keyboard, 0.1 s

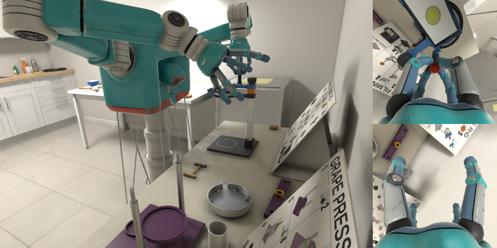R 137 101 567, 80 59 -11, 49 -75 -44, 126, tips 0 -73 123, 73 0 123, 0 73 123, -73 0 123. L 204 126 929, 4 100 -3, -94 5 35, 11, tips 0 12 122, 12 0 123, 0 -12 123, -13 0 122. Base. Camera 441, -2 34 94, 100 6 0

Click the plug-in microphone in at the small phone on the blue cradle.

L> r3 x11
